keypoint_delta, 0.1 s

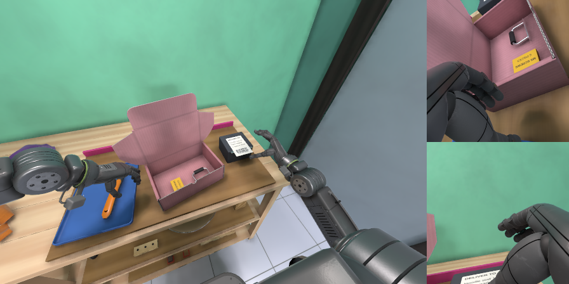R 154 371 400, -77 38 51, 25 -55 79, 81, tips 13 -10 103, 18 89 104, 3 90 105, -11 90 102, -24 88 86. L -261 404 239, -1 100 -1, -61 -1 -79, 44, tips 13 -12 105, 17 -68 106, 3 -68 105, -11 -69 102, -23 -70 91. Base. Camera 525, 0 67 74, 100 0 0

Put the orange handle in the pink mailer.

R500500500500500501500500501t500500500i500500500m500500500r500500500 L447512503480499519522499484t500501500i500501500m500500501r500500500l500500500 B500500500
